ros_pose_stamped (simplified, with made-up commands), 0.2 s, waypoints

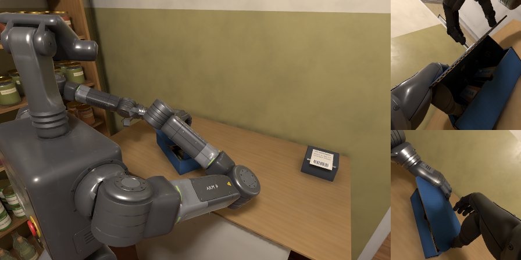R 415 41 1043, 31 13 -94, 86 39 34, 66, tips -4 -3 121, 21 77 126, 4 77 125, -13 78 121, -28 80 109. L 490 148 976, 43 -39 -82, -44 70 -56, 82, tips 14 2 124, 19 -98 124, 3 -93 125, -13 -89 122, -28 -90 108. Base. Camera -101 -500 1469, 66 57 -49, 66 -75 1
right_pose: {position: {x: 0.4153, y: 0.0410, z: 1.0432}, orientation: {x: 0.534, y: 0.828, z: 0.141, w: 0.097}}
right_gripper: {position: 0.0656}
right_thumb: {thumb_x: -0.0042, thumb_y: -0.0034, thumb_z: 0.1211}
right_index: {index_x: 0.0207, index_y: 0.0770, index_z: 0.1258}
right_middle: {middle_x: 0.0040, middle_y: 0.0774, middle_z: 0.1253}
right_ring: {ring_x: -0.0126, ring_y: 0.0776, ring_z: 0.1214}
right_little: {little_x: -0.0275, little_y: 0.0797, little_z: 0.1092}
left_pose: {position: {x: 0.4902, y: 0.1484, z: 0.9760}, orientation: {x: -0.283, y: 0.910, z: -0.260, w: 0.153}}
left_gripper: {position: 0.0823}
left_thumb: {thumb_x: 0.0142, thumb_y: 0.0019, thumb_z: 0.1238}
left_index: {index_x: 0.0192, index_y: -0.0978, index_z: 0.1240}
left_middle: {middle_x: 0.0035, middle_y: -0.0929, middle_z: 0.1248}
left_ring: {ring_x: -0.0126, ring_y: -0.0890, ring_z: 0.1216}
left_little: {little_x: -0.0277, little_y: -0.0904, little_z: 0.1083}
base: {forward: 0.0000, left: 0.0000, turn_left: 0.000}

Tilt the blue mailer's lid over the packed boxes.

right_pose: {position: {x: 0.4162, y: 0.0570, z: 1.0385}, orientation: {x: 0.539, y: 0.822, z: 0.159, w: 0.087}}
right_gripper: {position: 0.0506}
right_thumb: {thumb_x: 0.0348, thumb_y: 0.0385, thumb_z: 0.1192}
right_index: {index_x: 0.0209, index_y: 0.0764, index_z: 0.1251}
right_middle: {middle_x: 0.0038, middle_y: 0.0770, middle_z: 0.1248}
right_ring: {ring_x: -0.0127, ring_y: 0.0783, ring_z: 0.1213}
right_little: {little_x: -0.0275, little_y: 0.0801, little_z: 0.1092}
left_pose: {position: {x: 0.4843, y: 0.1411, z: 0.9773}, orientation: {x: -0.262, y: 0.933, z: -0.201, w: 0.143}}
left_gripper: {position: 0.0561}
left_thumb: {thumb_x: 0.0157, thumb_y: -0.0168, thumb_z: 0.1244}
left_index: {index_x: 0.0207, index_y: -0.0824, index_z: 0.1259}
left_middle: {middle_x: 0.0039, middle_y: -0.0849, middle_z: 0.1248}
left_ring: {ring_x: -0.0126, ring_y: -0.0845, ring_z: 0.1217}
left_little: {little_x: -0.0277, little_y: -0.0865, little_z: 0.1092}
base: {forward: -0.0001, left: -0.0002, turn_left: 0.000}
